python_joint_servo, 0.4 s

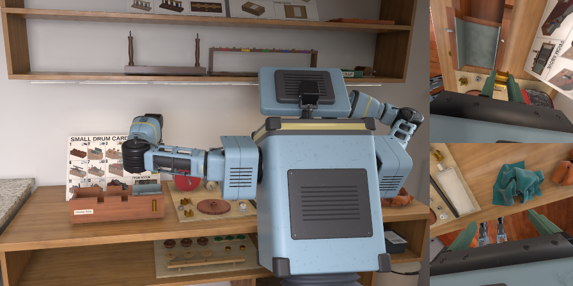R joints 139 49 -84 119 -63 103 -106, 381 -205 280, 0 0 -100, 0 -100 0, 110. L joints 120 80 -84 93 92 -102 -74, 442 533 167, -1 0 -100, 100 5 -1, 25. Torso joints 428. Base. Camera -1065 449 654, 96 -11 -24, -11 -99 2
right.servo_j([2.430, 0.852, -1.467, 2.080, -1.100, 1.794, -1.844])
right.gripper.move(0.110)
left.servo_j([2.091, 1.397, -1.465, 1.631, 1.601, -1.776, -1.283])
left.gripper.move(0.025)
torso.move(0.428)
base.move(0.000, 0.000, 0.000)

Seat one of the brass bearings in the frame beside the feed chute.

left.servo_j([2.041, 1.453, -1.435, 1.373, 1.537, -1.757, -1.578])
left.gripper.move(0.000)
